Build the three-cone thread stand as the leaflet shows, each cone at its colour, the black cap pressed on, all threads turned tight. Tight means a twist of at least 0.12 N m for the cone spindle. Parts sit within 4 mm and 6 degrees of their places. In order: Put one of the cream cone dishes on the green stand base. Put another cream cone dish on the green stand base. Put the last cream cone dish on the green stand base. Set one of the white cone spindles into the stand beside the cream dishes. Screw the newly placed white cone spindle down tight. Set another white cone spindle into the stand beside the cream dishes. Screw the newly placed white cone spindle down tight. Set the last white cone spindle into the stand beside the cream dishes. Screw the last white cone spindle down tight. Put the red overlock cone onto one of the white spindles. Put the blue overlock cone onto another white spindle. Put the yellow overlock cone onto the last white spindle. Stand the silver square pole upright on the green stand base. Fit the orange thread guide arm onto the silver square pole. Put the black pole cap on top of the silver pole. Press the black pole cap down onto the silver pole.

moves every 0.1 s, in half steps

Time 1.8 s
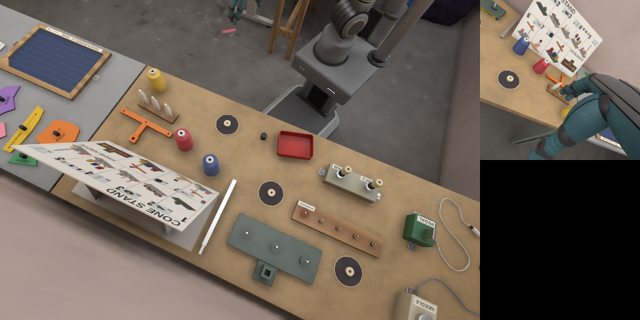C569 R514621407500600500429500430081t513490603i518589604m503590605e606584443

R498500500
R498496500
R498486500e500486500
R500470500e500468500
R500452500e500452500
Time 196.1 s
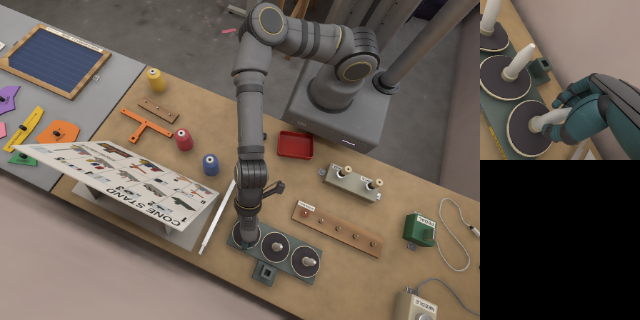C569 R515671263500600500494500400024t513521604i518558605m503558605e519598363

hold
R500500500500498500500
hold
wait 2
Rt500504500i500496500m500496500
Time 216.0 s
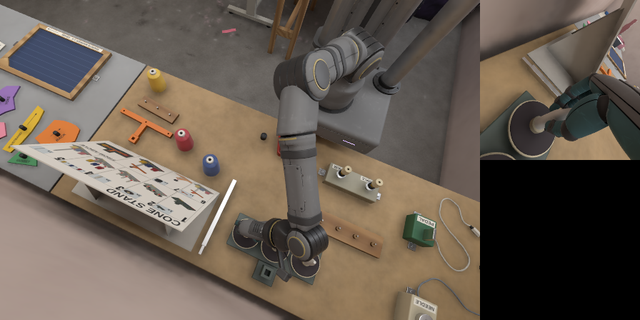C569 R515671262500600500412500547011t511527604i518550605m503551605e537595325

R502500502502632500500
R502500502502616500500t504511496m501498499
R502500502500590500500
R502500502500556500500
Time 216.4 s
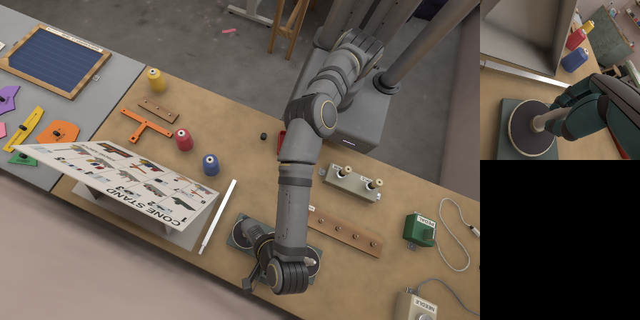C569 R515671262500600500461500592011t512528604i518551606m504551605e545609314

hold
hold
hold
hold
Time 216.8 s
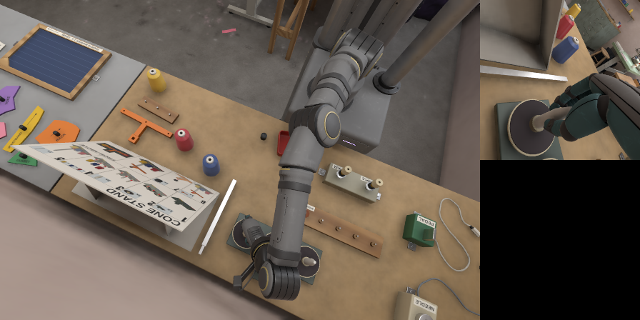C569 R515671262500600500472500596011t514527604i518551606m504551605e547612312

Rt501509498i499493498
R500498500500498500500t500504499i499497499m500499500
Rt500499500i500501500m500501500
hold
R500500500500494500500t500498500i500502500m500502500
R500500500498488500500t500498500i500502500m500503500
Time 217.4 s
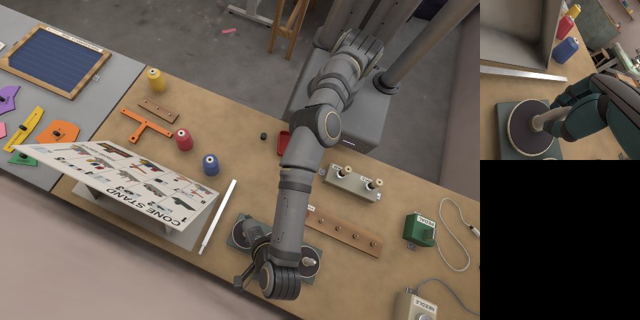C569 R515671262500600501472499596015t514526604i518553606m504552605e547612312

R500500500498466500500t500496500i500505500m500505500
R498498500500442500500i500506499
R498498502500412500500t500497500i499504499
R500498502500388498500i499501499
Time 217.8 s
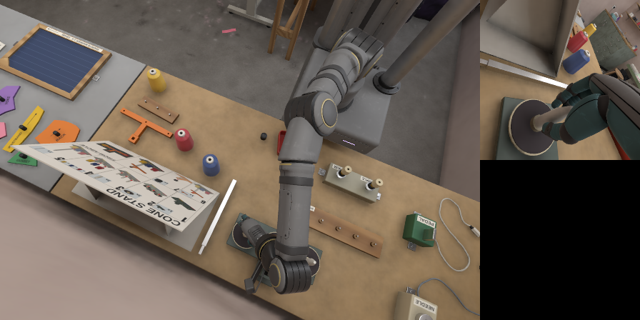C569 R515671262500600500447500585023t513522604i518559605m504557605e543605316

R500498502500374498500t499499500i500499500m500501500e454416574
R502498502500366498500
R504500502500364500500
R504500502500362500500t500499500
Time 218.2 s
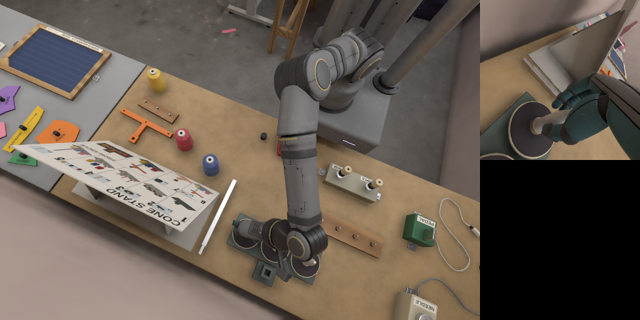C569 R515671262500600500404500528024t513521604i518558605m504558605e536592328

R504500504500364500500e468444595
R504500504500364498500
R504500504500364498500
R504500502500364498500e472484590
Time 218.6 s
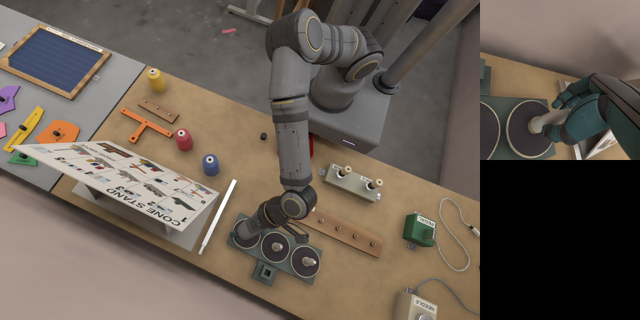C569 R515671262500600500407500463025t513521604i518558605m504558605e531583343

R504500502500374500500
R502500502498386500500e473514564
R500498500498396500500
R496498498496406498500
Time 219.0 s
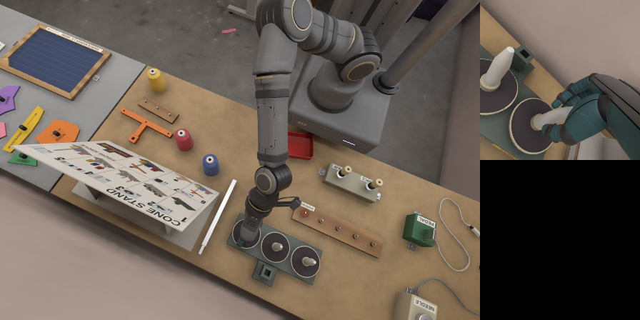C569 R516672263500600502459502409025t513521604i518558605m504558605e527584355

R494496495496422500500
R496496498496448500500
hold
hold
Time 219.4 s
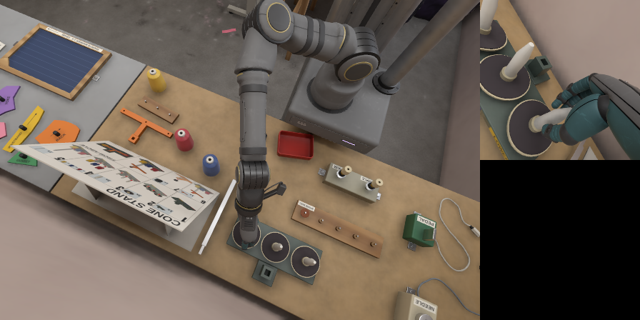C569 R515671263500600500491500400025t513521604i518558605m504558605e521594361

hold
hold
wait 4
R498502500
hold
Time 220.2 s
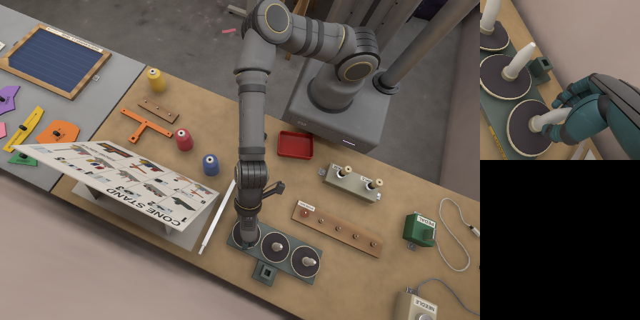C569 R515671263500600500493500400025t513521604i518558605m504558605e521594361

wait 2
Rt500501500i499499500m500499500
Rt500507500i499494500m500494500
Rt500502500i500498500m500499500
Rt500505499i500497499m500499500
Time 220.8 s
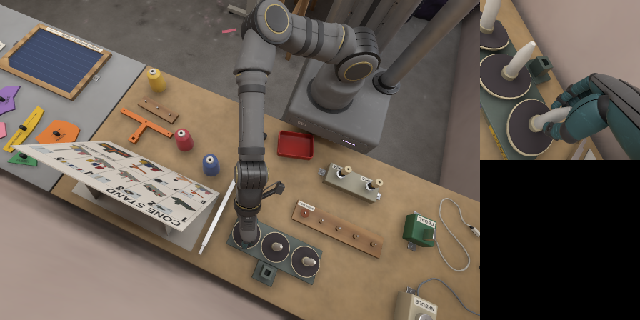C569 R515671263500600500493500400019t513523604i517555605m504555605e521594361

Rt500502500i500497500m500497500
R502500500500504500500t500503500i500496500
R502500500500524500500t500498501
R502500500502548500500i500502500m500496500e538430462
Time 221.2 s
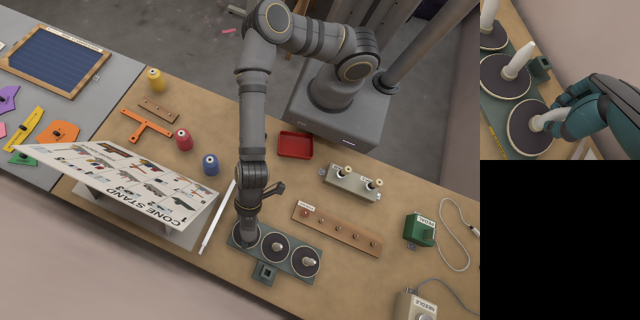C569 R515671263500600500490500401015t513525604i518553605m504552605e522593360

R502500500502572500500t500503499i500498499m499500500e550420449
R500500500500586500500t501508498i500495499m500499500e544440448
R500498500498598500500t501511497i500493498m500498499
R498498500498610502500
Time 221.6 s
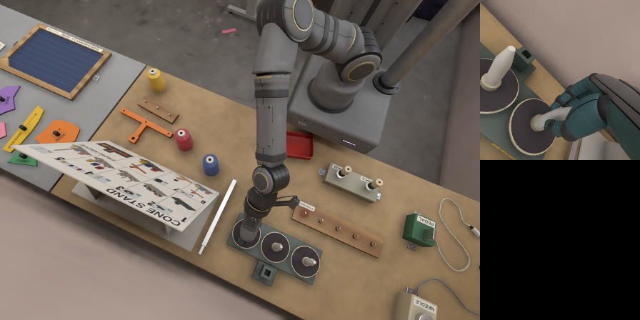C569 R516672263501600502456502410012t513527604i518552605m503553605e528582352

R496496498498620502500t501508498i499492498m500496498e525500432
R498498500498626502500t501506498i499494498
R498498500498628502500t501505499i499495499m500497499
R498498500500628502500m500499500
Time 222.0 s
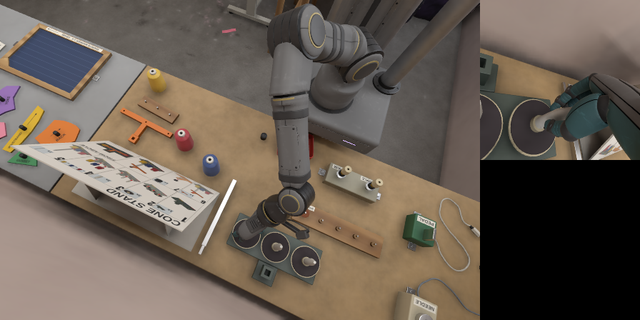C569 R515672262501600500407501464012t513527604i518551605m503551605e532583341

R500498502502628502500e525550412
R500498502502628502500t501507498i499497499
R502498504502620502500
R502498504502606502500t502509498i500496499m500497499
